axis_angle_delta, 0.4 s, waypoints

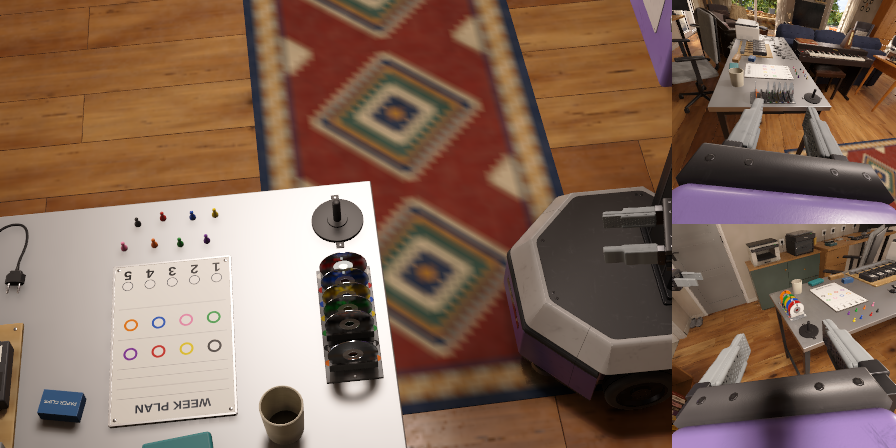R 478 -71 298, 29 92 -26, 95 -29 4, 94. L 271 467 258, 96 -20 -21, -21 -98 -3, 53. Camera 693 1364 1602, -2 -58 -81, -100 9 -4

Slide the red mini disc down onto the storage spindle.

right position: 0.1 0.0 0.0; rotation: -0.12 0.98 -0.15 0.1
left position: 14.5 -1.0 -7.9; rotation: 0.04 0.88 0.48 12.6; gripper: 1.3
